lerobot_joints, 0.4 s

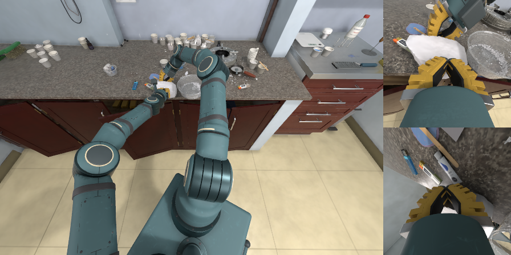R joints 69 56 43 52 -11 66 -172, 549 -623 47, 45 42 -79, -67 -43 -61, 0. L joints -37 96 39 52 25 -10 99, 481 -542 58, 32 -88 -36, -93 -36 3, 0. Torso joints 25. Camera 44 -63 611, 27 -50 -82, -88 -48 0
{"right_j1.pos": 68.6, "right_j2.pos": 56.4, "right_j3.pos": 42.9, "right_j4.pos": 52.1, "right_j5.pos": -11.1, "right_j6.pos": 65.7, "right_j7.pos": -172.4, "right_grip.pos": 0, "left_j1.pos": -36.7, "left_j2.pos": 95.8, "left_j3.pos": 39.2, "left_j4.pos": 51.5, "left_j5.pos": 25.2, "left_j6.pos": -10.0, "left_j7.pos": 98.7, "left_grip.pos": 0, "t1.pos": 25.3}

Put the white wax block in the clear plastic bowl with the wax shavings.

{"right_j1.pos": 68.5, "right_j2.pos": 54.4, "right_j3.pos": 43.4, "right_j4.pos": 53.3, "right_j5.pos": -10.2, "right_j6.pos": 67.6, "right_j7.pos": -170.6, "right_grip.pos": 0, "left_j1.pos": -38.7, "left_j2.pos": 94.6, "left_j3.pos": 37.2, "left_j4.pos": 48.8, "left_j5.pos": 27.9, "left_j6.pos": -7.1, "left_j7.pos": 99.1, "left_grip.pos": 1, "t1.pos": 25.4}
